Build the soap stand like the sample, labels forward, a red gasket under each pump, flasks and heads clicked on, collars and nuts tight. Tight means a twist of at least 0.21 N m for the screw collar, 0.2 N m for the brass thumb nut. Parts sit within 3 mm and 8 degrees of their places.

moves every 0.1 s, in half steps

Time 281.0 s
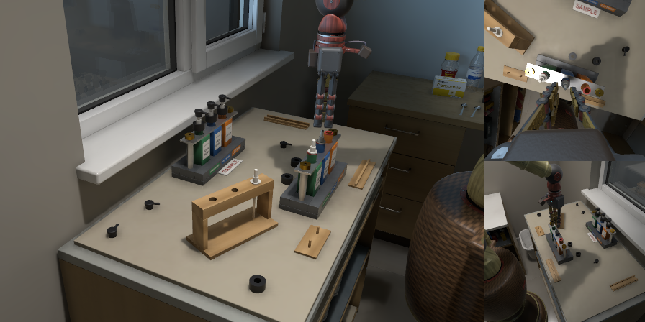C528 R553606513501600499512501599026e639489483

R433474438
R418476424
R411476415501500502500
R413474413
R415474412
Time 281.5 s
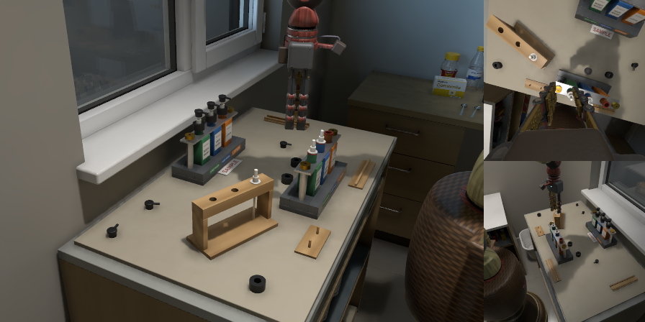C528 R532601495501600500512500599036e627491480

R414478417499500503500
R421500425
R433524436499500503500
R456550455
R477560476
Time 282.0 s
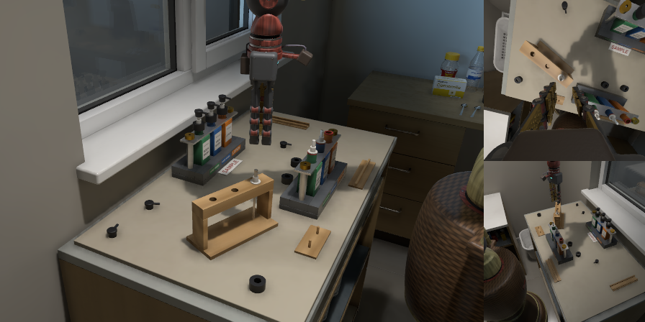C528 R513603477501600500512500599036e611497476

R495554491
R502534499
R504516501
R504508501501500502500
R502502499
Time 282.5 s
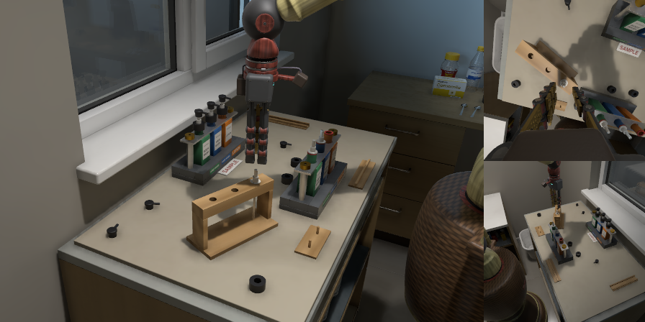C528 R512612476500600500512500599036e607499475

R502500499
hold
hold
hold
R504506499
